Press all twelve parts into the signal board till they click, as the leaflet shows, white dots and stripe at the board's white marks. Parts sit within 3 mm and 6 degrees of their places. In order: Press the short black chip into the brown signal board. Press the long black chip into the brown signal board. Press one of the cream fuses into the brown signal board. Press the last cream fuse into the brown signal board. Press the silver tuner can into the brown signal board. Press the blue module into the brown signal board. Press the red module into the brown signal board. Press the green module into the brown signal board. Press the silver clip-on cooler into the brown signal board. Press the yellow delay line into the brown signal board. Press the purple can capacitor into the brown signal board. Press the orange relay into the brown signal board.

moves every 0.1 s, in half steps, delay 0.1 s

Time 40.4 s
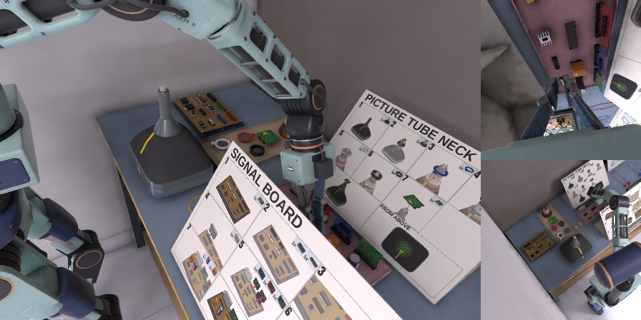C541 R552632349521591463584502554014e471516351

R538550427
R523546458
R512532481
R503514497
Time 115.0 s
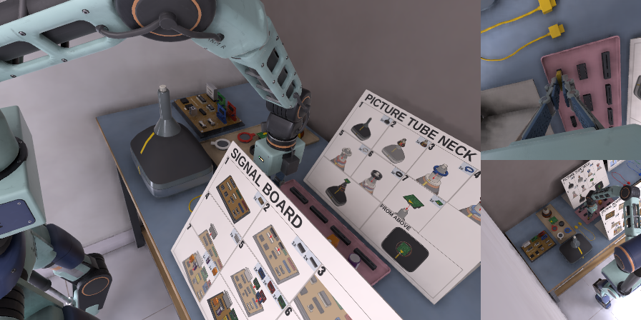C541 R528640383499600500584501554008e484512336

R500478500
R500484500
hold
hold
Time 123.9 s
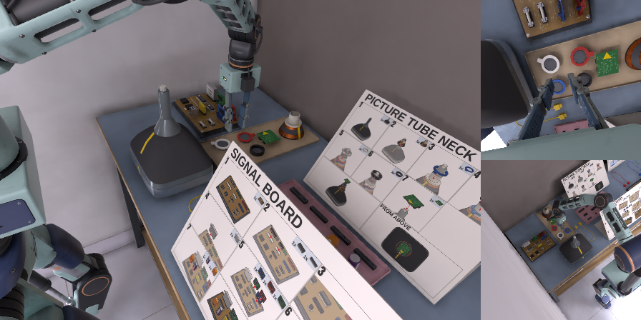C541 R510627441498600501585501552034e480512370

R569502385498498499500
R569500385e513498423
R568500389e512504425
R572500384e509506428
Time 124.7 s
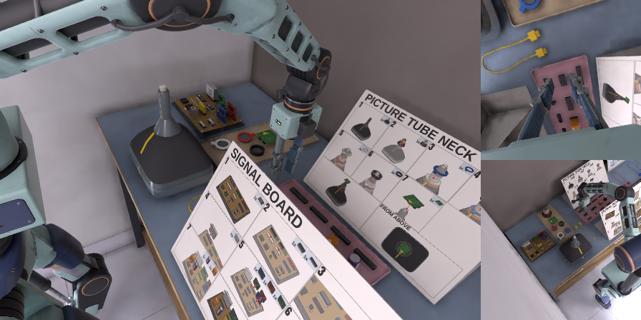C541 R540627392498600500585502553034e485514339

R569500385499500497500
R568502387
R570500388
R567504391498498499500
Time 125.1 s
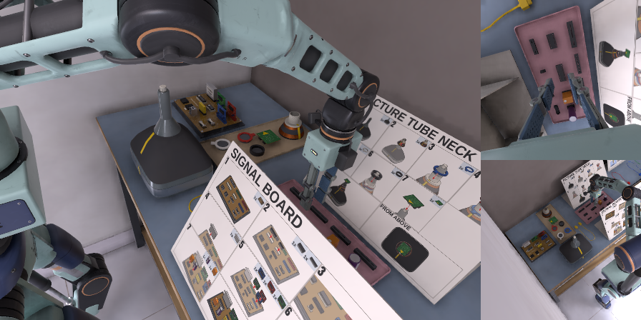C541 R555627367498600500585502553034e486521329

R566508393
R554516412499500497500
R539526434
R524528460
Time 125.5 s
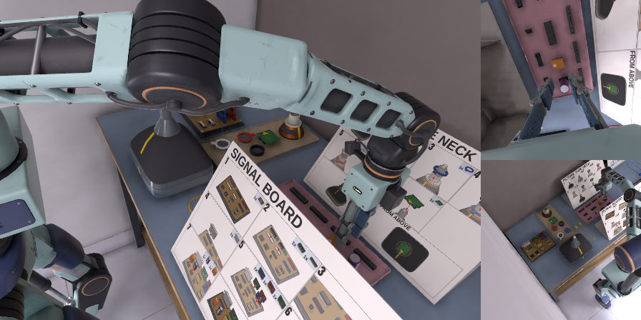C541 R568629346499600500584501554034e488533326

R510520485
R503510497
hold
hold
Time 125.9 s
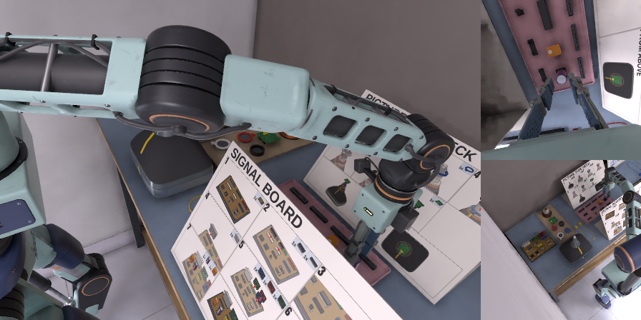C541 R570633342499600499584501554034e488536327

hold
hold
R499504502
R499508502498500499500
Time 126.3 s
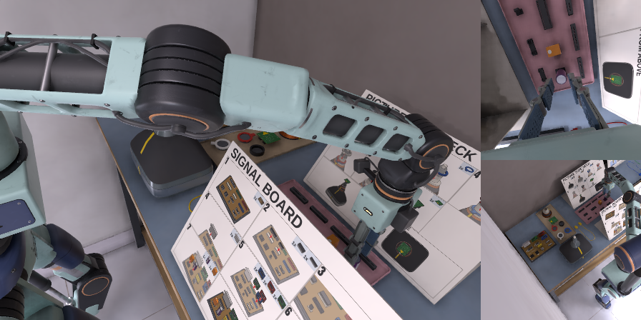C541 R570633343499600499584501554034e488535327

R499514502
R502516501
R500518500
R500516500
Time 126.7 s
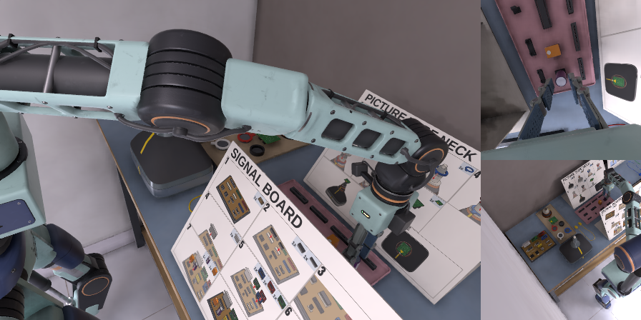C541 R570637343500600498584501554034e489537328

R500512500
R500506500
hold
R500500500
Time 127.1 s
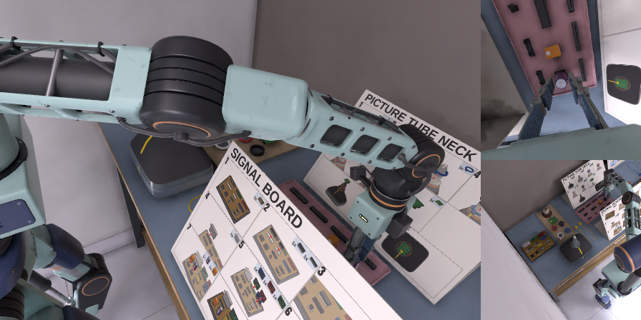C541 R570638343500600498584501554034e489538328

hold
R500500500500500500480
hold
hold
hold
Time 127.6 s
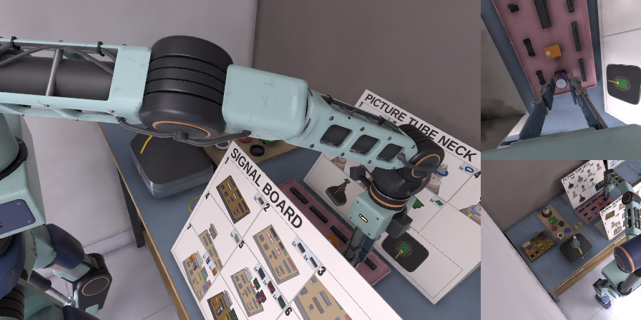C541 R570638343500600498584501554025e489538328

hold
hold
R500498500
R500496500
R500492500
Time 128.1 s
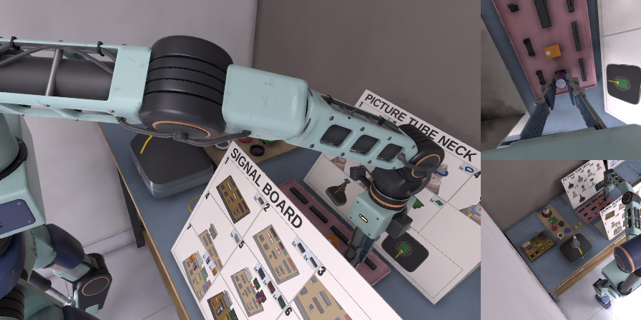C541 R570638343500600498584501554024e489538328

R500490500
R500486500
R500480500
R500480500e497492492
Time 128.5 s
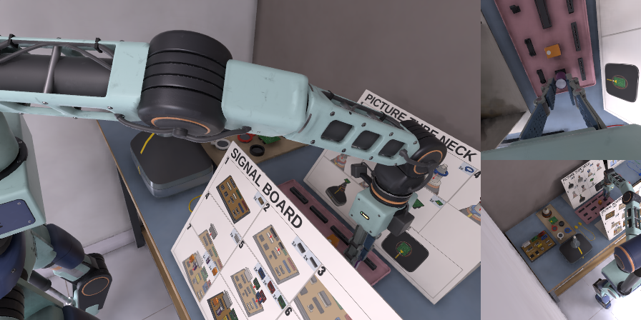C541 R570635343500600498584501554024e489536327

R500488500
hold
hold
hold
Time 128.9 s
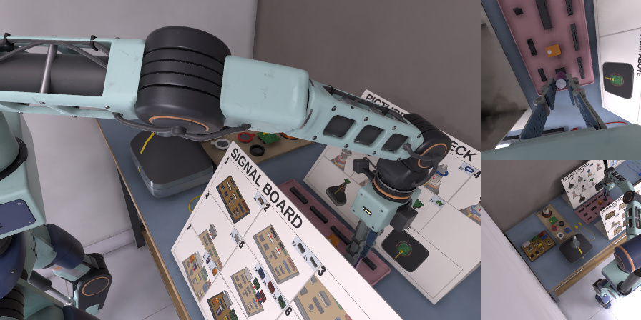C541 R570633343500600498584501554024e488536326

R499490502
R496480505
R485462522500506500500
R472452545500514500500
R454460572500520500500
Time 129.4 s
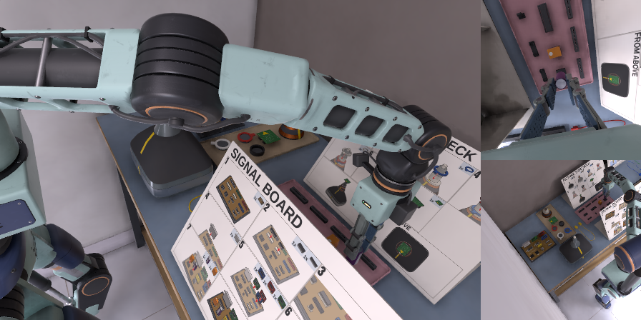C541 R568627346500600498586501551024e487527326

R439478594502526501500
R430492606501530503500
R427496607501530503500e490454535
R426500610502530501500e491460539
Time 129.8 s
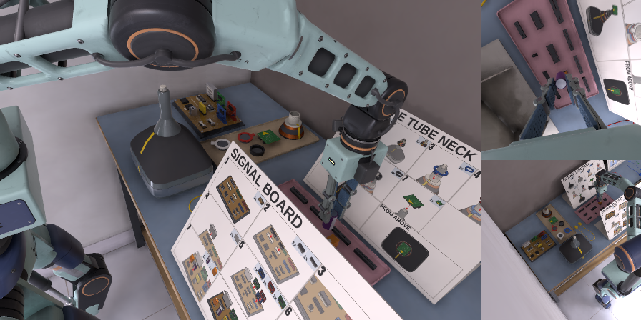C541 R554623366500600498595500533024e484513332

R429500609502532501500e491464550
R429500609502532501500e490466558
R427500613502532501500e490472563
R426498610499532502500e489476567
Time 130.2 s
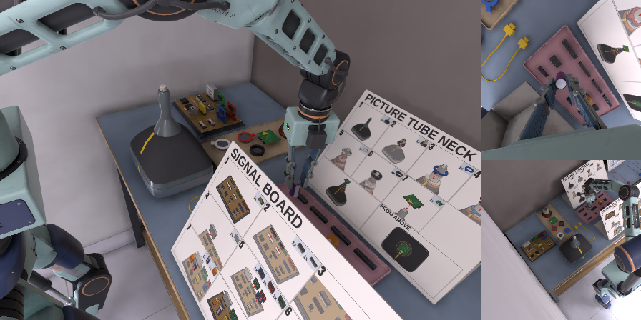C541 R539623390501600499600499509024e481506344

R429498608499532502500e487482570
R429500609502532501500e484484573
R426500610502530501500e481488574
R429500609500530500500e480492578
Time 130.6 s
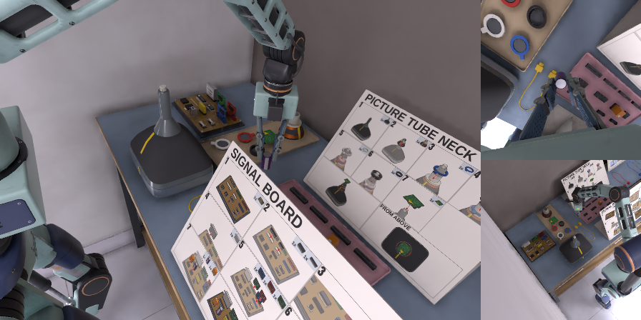C541 R523623414501600499599499485024e478502360

R426500610500532500500e477496579
R428500611502532501500
R429498609502532501500
R429498608502530501500
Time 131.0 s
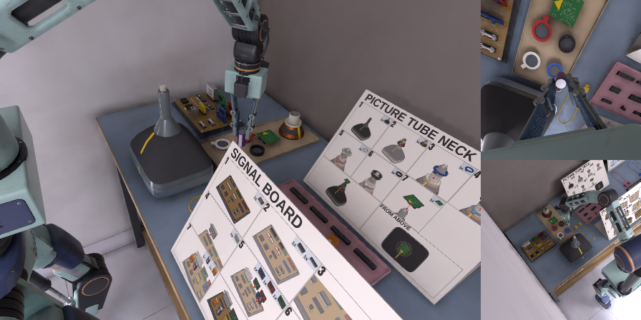C541 R507623439501600499593499462024e472502378

R427500609500530500500
R426500610501532498500
R426500610503532499500e463526578
R428500611503530499500
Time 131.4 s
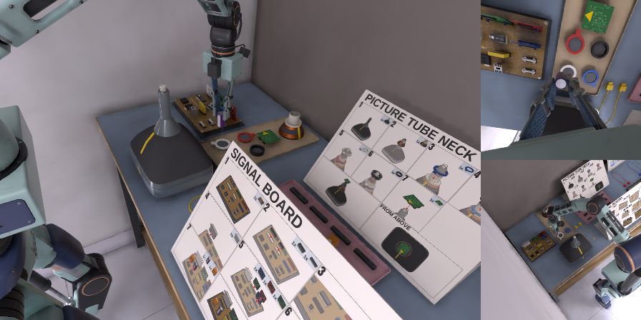C541 R491623463501600500581499441024e463506395

R428500611502532501500
R426500610502532501500
R427502609503530499500
R436510597501528498500
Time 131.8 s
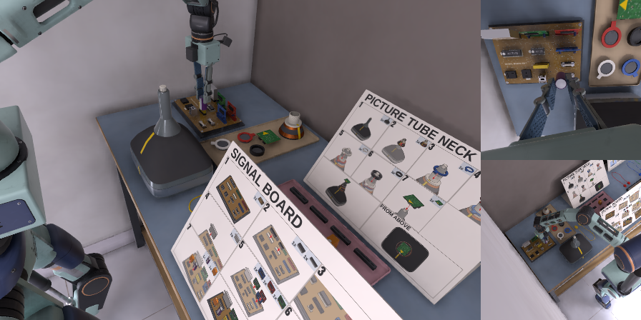C541 R475623487501600500565499424024e452516412

R446520582501524498500
R465532555503516499500
R484536530
R496528511502502501500
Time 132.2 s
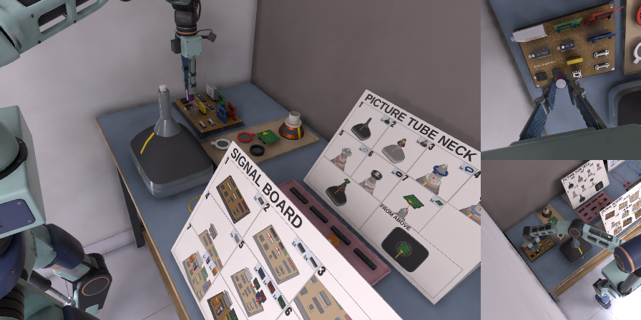C541 R465628502502600500553499415024e443528422

R499518502
hold
hold
hold
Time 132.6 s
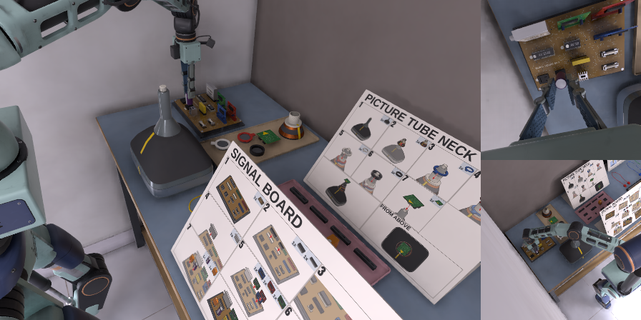C541 R465631503502600501552499415024e443530423

hold
R500504500
R500506500
R499508502
R499506502
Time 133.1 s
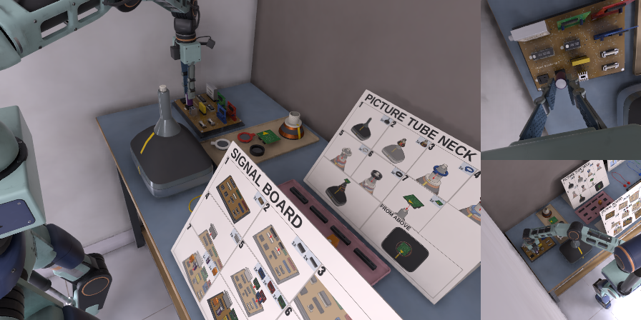C541 R465632503502600501552499415024e443531423

R500506500
R500508500
R500510500
R500512500
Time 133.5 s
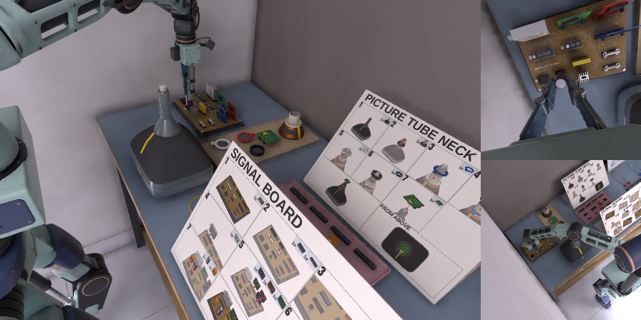C541 R465632503502600501552499415024e443532423

R500516500
R500516500
R500516500
hold
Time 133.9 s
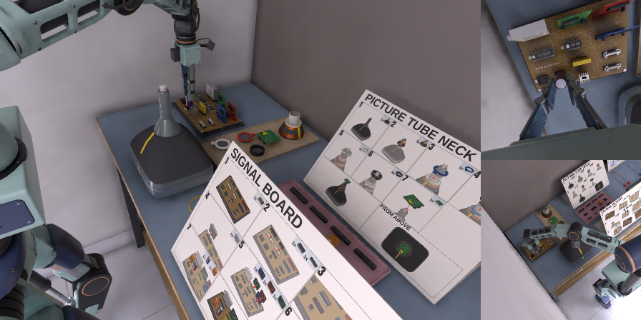C541 R465633503502600501552499415024e443532423

hold
hold
R500504500
R500498500
hold
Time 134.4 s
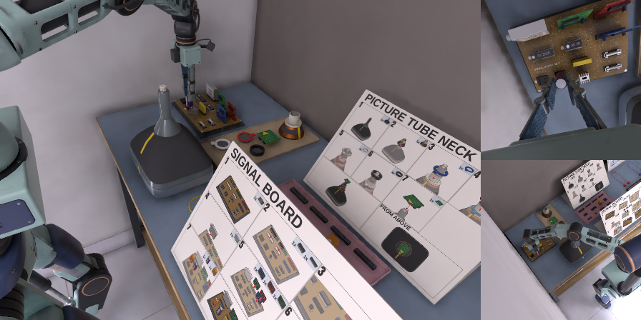C541 R465634503502600501552499415024e443532423

hold
R500498500500500500514
R500498500500500500507
R500498500
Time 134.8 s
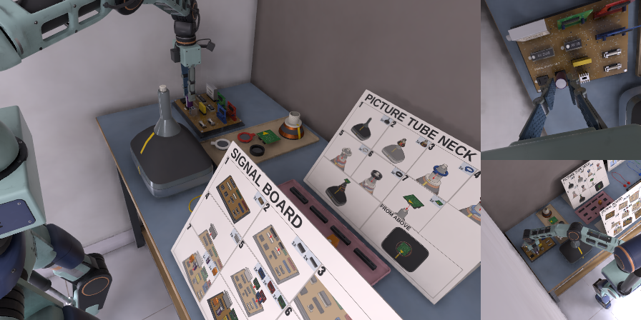C541 R465633503502600501552499415037e443532423

hold
hold
hold
R500496500
R500488500
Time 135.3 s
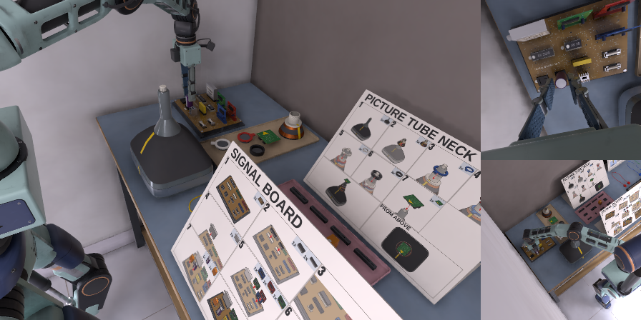C541 R465633503502600501553499415031e443532423

R501474498500502500500
R504460495500504500500
R515460478499512502500e519462480
R529476454499526502500e533454470
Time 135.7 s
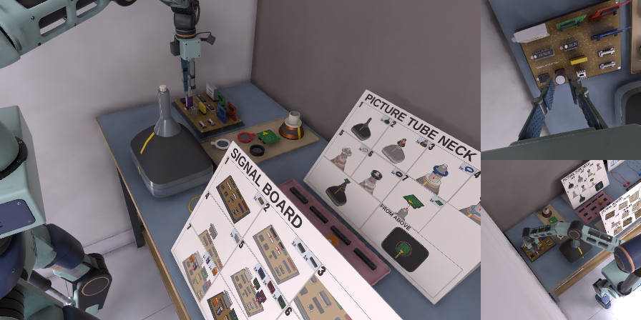C541 R466626501502600501549500413031e445525421

R548492429499544504500
R563498407497558503500
R573498393497564503500
R575500388497568503500
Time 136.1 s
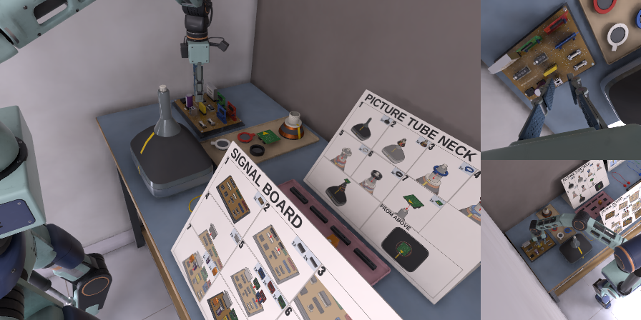C541 R481625479500600499504499400031e453512410

R575500386494570504500
R575500388494568504500e535468445
R577500387495568502500e533472444
R576500386495568502500e529478449
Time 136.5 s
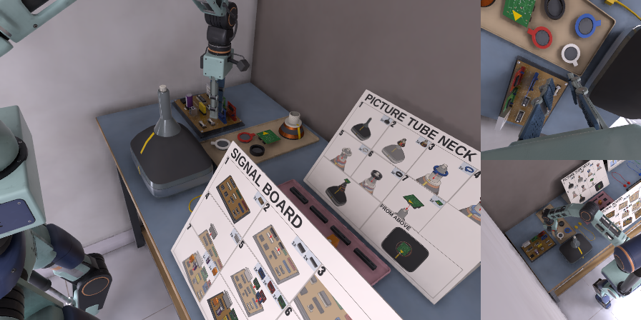C541 R496625457497600498460497409031e461504397

R575500388493568502500e525482454
R575500388491568501500e526488456
R575500388491568501500e525494458
R574500390493566502500
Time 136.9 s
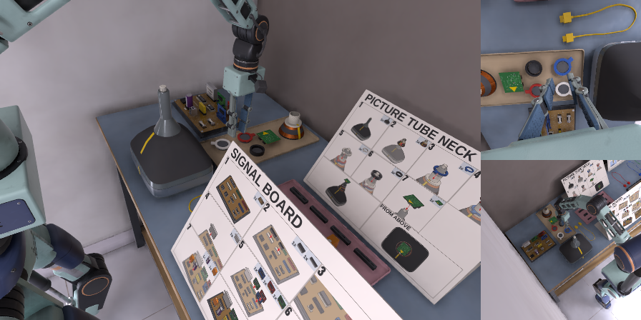C541 R514625430494600495416492446031e466501387

R574500390491566501500
R577500387491568501500
R574502390491568501500
R575500388490568498500
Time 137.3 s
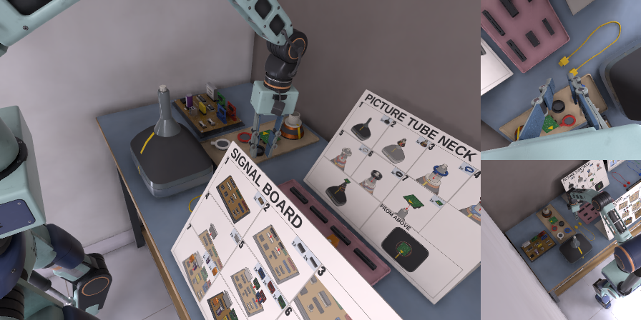C541 R528625408491599493401490489031e472503379

R575500388490568498500
R574500390490566498500
R577502388488566497500e535542460
R576502386488568497500
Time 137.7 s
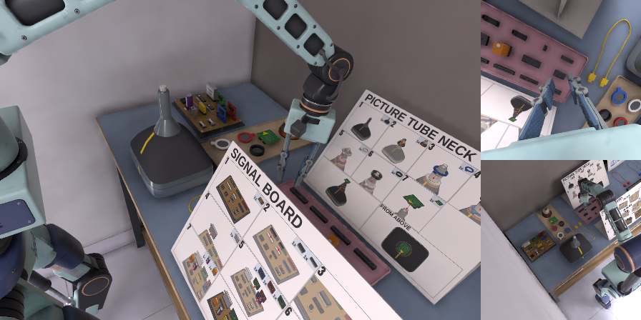C541 R547624381488599491411494546031e479511371

R575508388488568497500
R572516395489564496500
R559530411491552496500
R544540433493538497500
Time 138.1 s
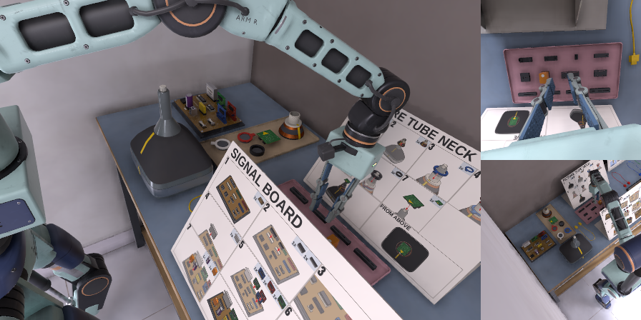C541 R559627361486598490437499577031e487528362

R526538461494524498500
R512526485496510499500
R506512496
R503504499
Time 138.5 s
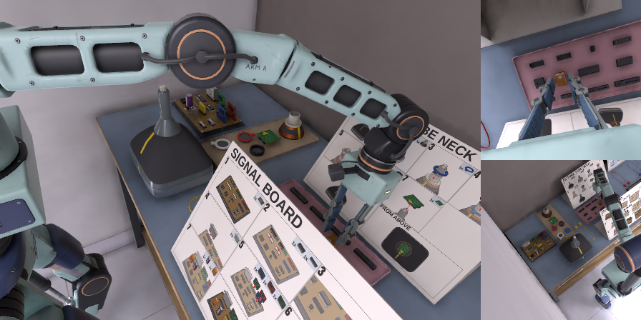C541 R563633356485598489446501584031e490539358

hold
hold
hold
R500504500
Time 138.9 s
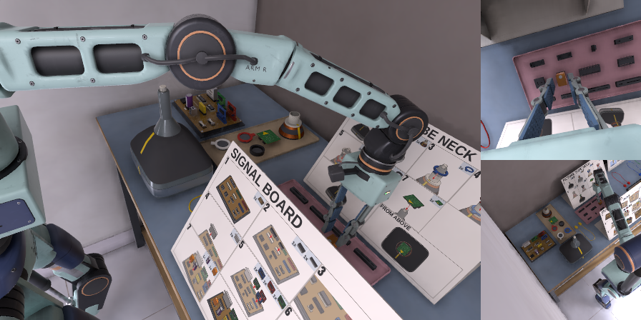C541 R563633356485598489445502584031e490539358

R500510500
R500516500
R500518500
R502518501
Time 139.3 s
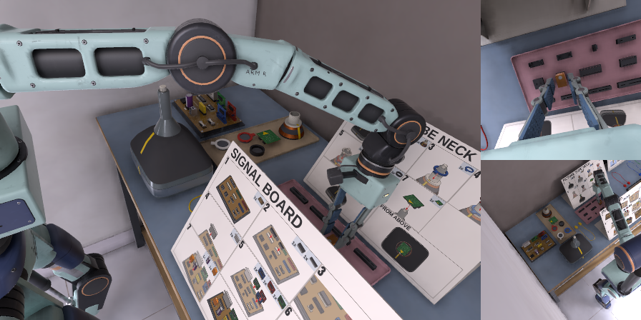C541 R563637356485598489445502584031e490541358

R500516500
R500514500
R500506500
R500502500
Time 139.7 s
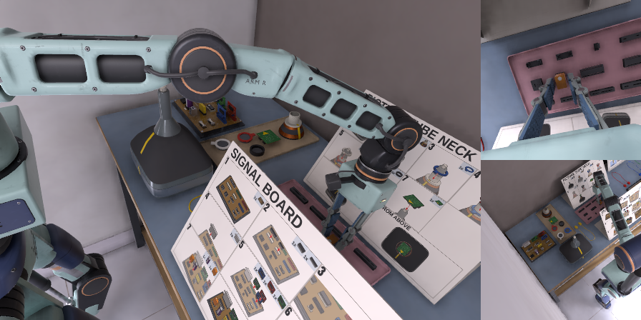C541 R563639356485598489445502584031e490543358

hold
R500500500501500498479
hold
hold
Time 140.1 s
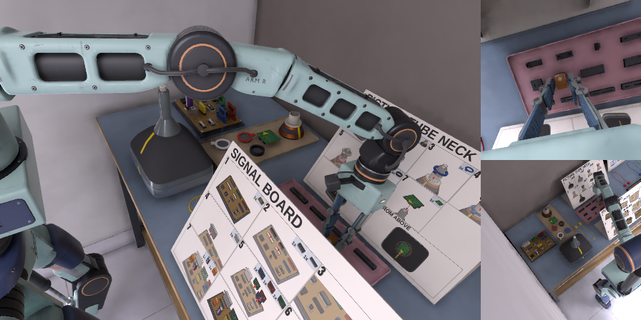C541 R563639356486598489445502584024e490542358

hold
hold
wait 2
R500498500
R500494500
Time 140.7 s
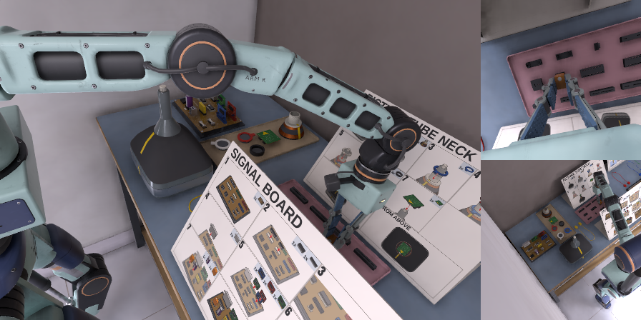C541 R563639356486598489445502584020e490542358

R500490500
R500488500
R500482500
R500478500
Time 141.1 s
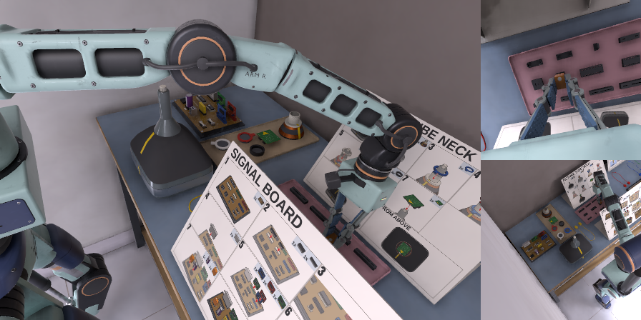C541 R563637356486598489445502584020e490539358

R500484500
R500494500
hold
hold
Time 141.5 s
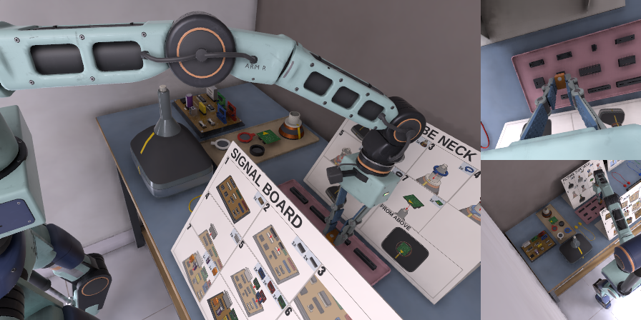C541 R563634356486598489445502584020e489538359

R496492505501496503500
R490480515504488501500
R476456538506468502500
R460436562509448504500
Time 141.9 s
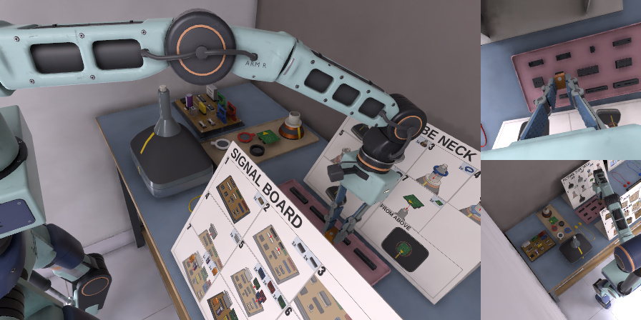C541 R560630360486598490436499577020e488530361

R445434584513432505500
R436444595515420506500
R432468600515416506500e463426522
R433488598515416506500
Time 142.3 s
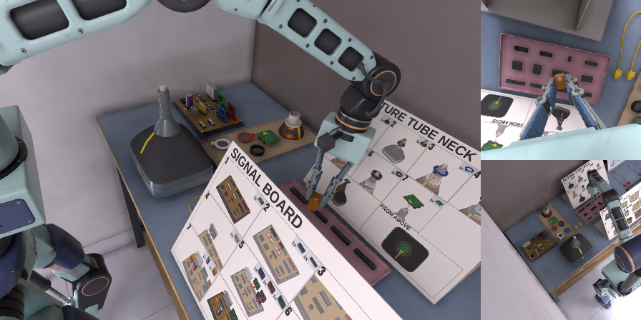C541 R547618379488599492405491530020e480509368

R435498599516414504500
R434498601516416504500
R434500601516416504500
R435500599516416504500
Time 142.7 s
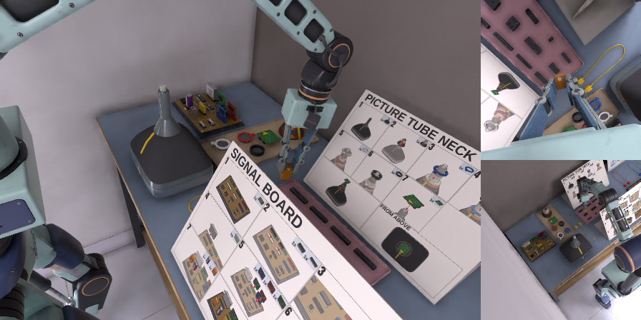C541 R535618399489599495405488473020e474502372

R435500599516416502500
R435500599515416500500e488490515
R432500602515414500500
R435498599515416500500
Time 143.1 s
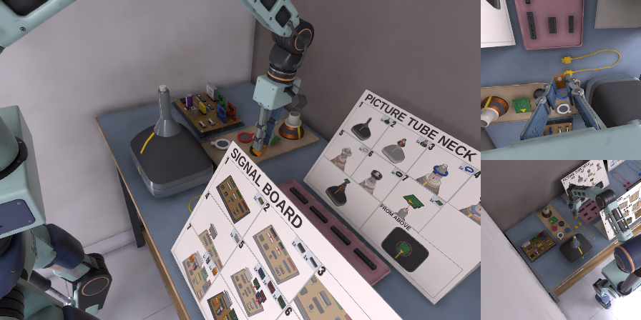C541 R521619420490599498441492420020e471499377

R434500601515414500500
R434500601513416499500
R432500602514416497500
R432500602515414495500
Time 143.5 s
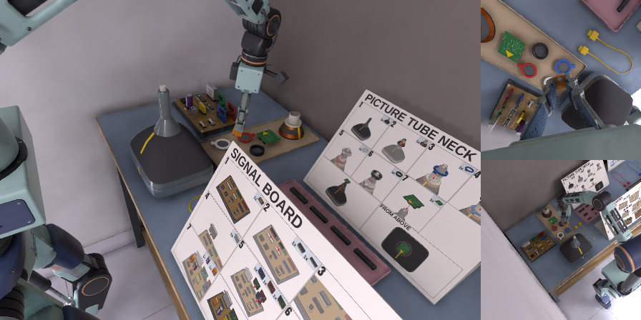C541 R506619442490600501501501400020e468501383

R432500602515414495500e496522533
R434500601515414495500e497530535
R435500599513416494500e490530541
R432498602513414494500e486534546
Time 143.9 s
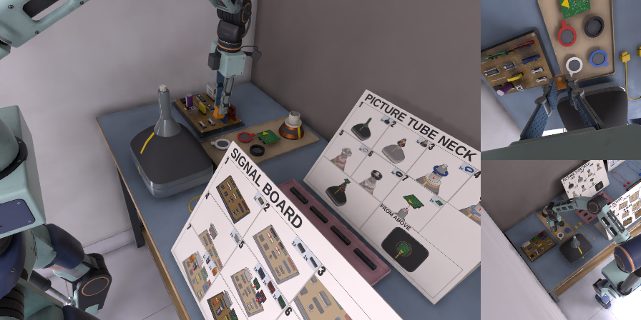C541 R490619467491599505568510427020e467507392

R432500602514414493500e482536551
R432502600514414493500e479542552
R432500600514414491500e475546557
R432500600513414490500e466550560
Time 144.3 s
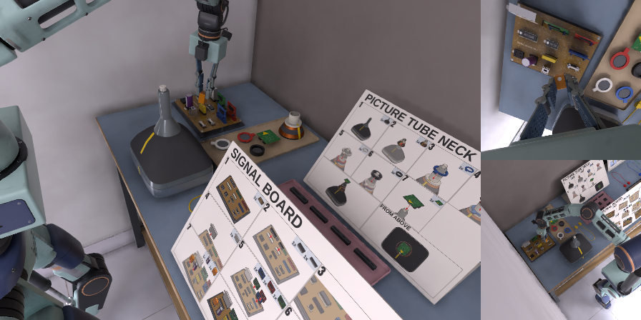C541 R475619489492599508598509484020e462516404

R432504600513416490500
R436514595513420490500
R448532576510434491500
R464548552507454492500
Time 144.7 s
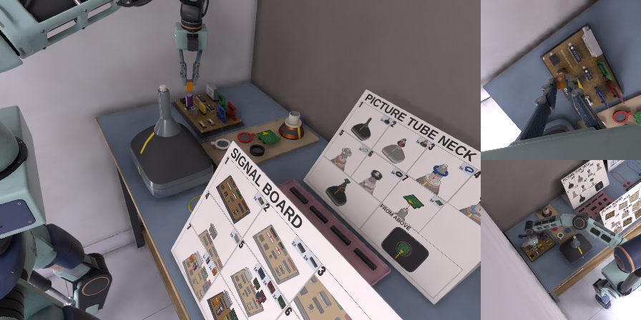C541 R462621507492599511593503537020e452530417

R481554531506474496500
R495550513
R500536504503498499500
R500520500
